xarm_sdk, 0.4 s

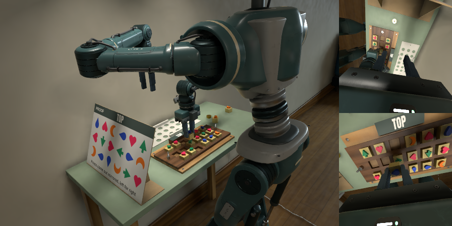R 311 35 91, -1 0 -100, -3 -100 0, 28. L 411 148 321, 0 1 -100, 100 -2 0, 46. Base. Camera -373 764 628, 68 -62 -40, -70 -71 -9
right.set_servo_cartesian([310.6, 35.2, 91.0, 179.8, 0.5, -1.8])
right.set_gripper_position(219)
left.set_servo_cartesian([411.2, 147.9, 320.9, 180.0, -0.4, 88.7])
left.set_gripper_position(358)
base.move(0.0, 0.0, 0.0)

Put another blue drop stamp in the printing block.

right.set_servo_cartesian([318.3, 70.5, 60.3, 180.1, -0.1, -1.2])
right.set_gripper_position(203)
left.set_servo_cartesian([411.2, 147.9, 320.9, 180.0, -0.3, 88.8])
